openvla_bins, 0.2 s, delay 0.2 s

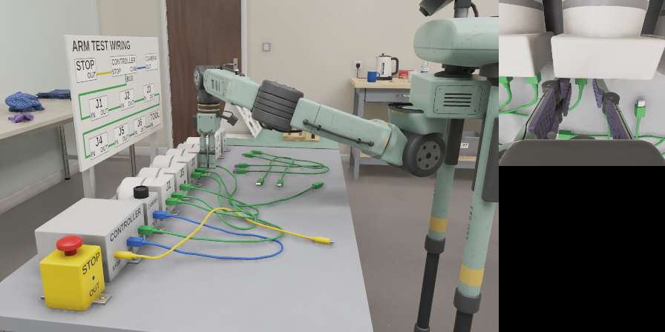R -119 -16 1284, -1 96 28, 13 -28 95, 30. Base. Camera 398, 0 -96 -28

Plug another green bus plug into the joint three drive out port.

155 116 118 128 145 131 64 128 128 128
